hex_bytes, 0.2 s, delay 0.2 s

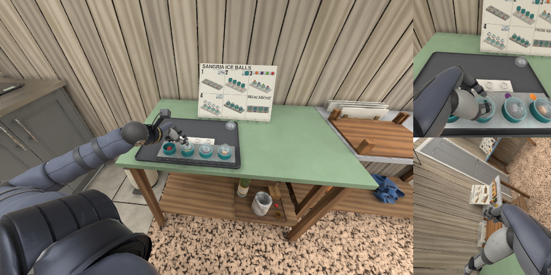R 502 20 23, 13 -7 99, 95 29 -10, 96, tips 15 -12 123, 21 106 124, 4 106 125, -13 107 122, -28 104 102. L -87 420 472, 64 76 11, 17 0 -98, 6, tips 16 -31 125, 16 -59 127, 7 -45 66, -10 -42 59, -22 -40 53. Base. Head 34 41. Camera 516, 0 65 76, 100 0 0

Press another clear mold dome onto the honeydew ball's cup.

8008008008008008000008008008008008008008008008008008008008008008007A17FC874800800800FFF7F77F37FF800800800800800800800800800800800800800800800800800
